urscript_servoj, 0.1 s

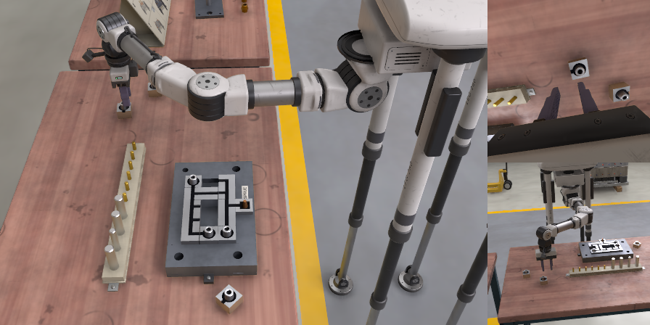R joints -11 91 85 65 -90 -95 124, 836 -237 935, -1 0 -100, 3 -100 0, 35. Torso joints 638. Base. Camera 582 1038 1895, -4 -71 -70, -100 7 -1
servoj([-0.1932, 1.5935, 1.4910, 1.1424, -1.5634, -1.6582, 2.1574])
rq_move(174)
set_torso([0.638])
set_base([0.000, 0.000, 0.0000])

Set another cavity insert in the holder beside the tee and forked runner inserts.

servoj([-0.0994, 1.5772, 1.4966, 1.0055, -1.5347, -1.6350, 2.1945])
set_base([0.000, 0.000, 0.0001])
